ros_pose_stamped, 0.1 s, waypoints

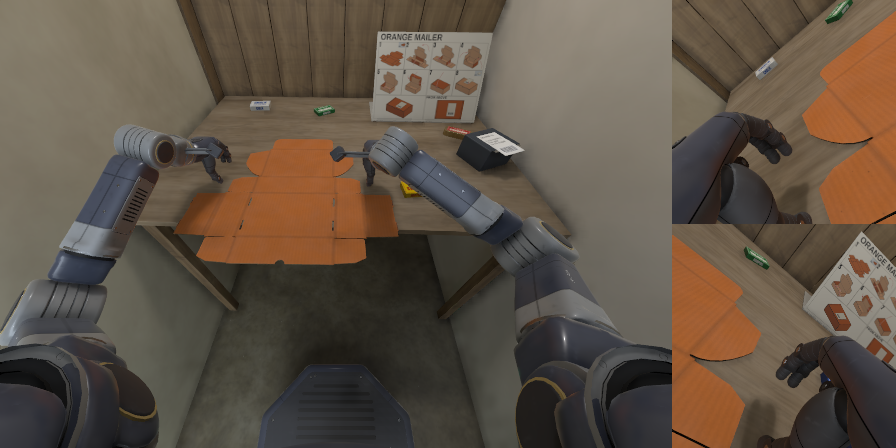R 639 -92 47, 27 -1 -96, 96 -3 27, 57, tips 15 11 124, 24 82 125, 6 83 125, -10 40 66, -21 39 59. L 650 330 49, 27 -1 -96, -96 3 -27, 58, tips 15 -10 125, 24 -83 126, 6 -83 125, -10 -40 66, -21 -39 60. Base. Head 0 50. Camera 111 1 443, 64 0 -77, 0 -100 0
right_pose: {position: {x: 0.6393, y: -0.0923, z: 0.0467}, orientation: {x: 0.710, y: 0.690, z: 0.096, w: 0.100}}
right_gripper: {position: 0.0568}
right_thumb: {thumb_x: 0.0147, thumb_y: 0.0108, thumb_z: 0.1241}
right_index: {index_x: 0.0240, index_y: 0.0824, index_z: 0.1254}
right_middle: {middle_x: 0.0064, middle_y: 0.0828, middle_z: 0.1254}
right_ring: {ring_x: -0.0099, ring_y: 0.0400, ring_z: 0.0658}
right_little: {little_x: -0.0215, little_y: 0.0391, little_z: 0.0595}
left_pose: {position: {x: 0.6500, y: 0.3298, z: 0.0491}, orientation: {x: -0.690, y: 0.710, z: -0.099, w: 0.096}}
left_gripper: {position: 0.0577}
left_thumb: {thumb_x: 0.0151, thumb_y: -0.0100, thumb_z: 0.1246}
left_index: {index_x: 0.0238, index_y: -0.0826, index_z: 0.1256}
left_middle: {middle_x: 0.0060, middle_y: -0.0827, middle_z: 0.1254}
left_ring: {ring_x: -0.0101, ring_y: -0.0402, ring_z: 0.0660}
left_little: {little_x: -0.0214, little_y: -0.0393, little_z: 0.0599}
base: {forward: 0.0000, left: 0.0000, turn_left: 0.000}
head: {pan: 0.001, tilt: 0.870}

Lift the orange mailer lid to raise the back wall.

right_pose: {position: {x: 0.6468, y: -0.0842, z: 0.0633}, orientation: {x: 0.831, y: 0.551, z: 0.061, w: -0.053}}
right_gripper: {position: 0.0573}
right_thumb: {thumb_x: 0.0147, thumb_y: 0.0097, thumb_z: 0.1243}
right_index: {index_x: 0.0235, index_y: 0.0821, index_z: 0.1254}
right_middle: {middle_x: 0.0057, middle_y: 0.0831, middle_z: 0.1254}
right_ring: {ring_x: -0.0098, ring_y: 0.0401, ring_z: 0.0657}
right_little: {little_x: -0.0208, little_y: 0.0392, little_z: 0.0589}
left_pose: {position: {x: 0.5390, y: 0.2705, z: 0.0487}, orientation: {x: -0.629, y: 0.771, z: -0.077, w: 0.062}}
left_gripper: {position: 0.0441}
left_thumb: {thumb_x: 0.0152, thumb_y: -0.0166, thumb_z: 0.1246}
left_index: {index_x: 0.0238, index_y: -0.0740, index_z: 0.1256}
left_middle: {middle_x: 0.0060, middle_y: -0.0741, middle_z: 0.1254}
left_ring: {ring_x: -0.0100, ring_y: -0.0402, ring_z: 0.0656}
left_little: {little_x: -0.0206, little_y: -0.0386, little_z: 0.0597}
base: {forward: -0.0003, left: 0.0002, turn_left: 0.000}
head: {pan: 0.012, tilt: 0.864}
